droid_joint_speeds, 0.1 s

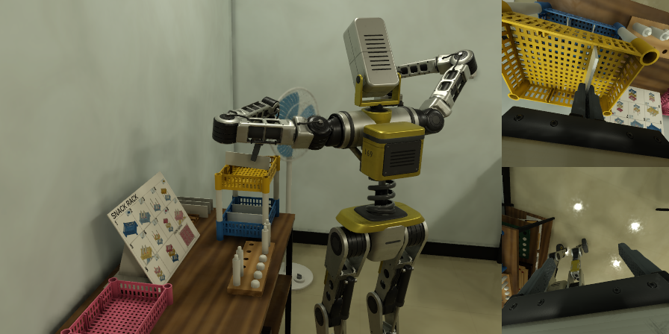R joints -21 133 29 113 -53 76 -143, 378 -277 388, 0 0 -100, 0 -100 0, 110. L joints 128 83 -117 137 -95 100 -69, 316 345 314, 14 24 -96, -86 51 0, 3. Torso joints 472. Base. Camera -1363 930 867, 90 -31 -32, -32 -95 -1

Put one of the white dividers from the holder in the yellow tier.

[-0.01, 0.01, 0.00, -0.01, 0.00, 0.00, 0.00, 0.00, -0.16, 0.08, -0.07, -0.21, 0.06, -0.19, -0.18, 1.00, 0.000, 0.000, 0.000, 0.00]
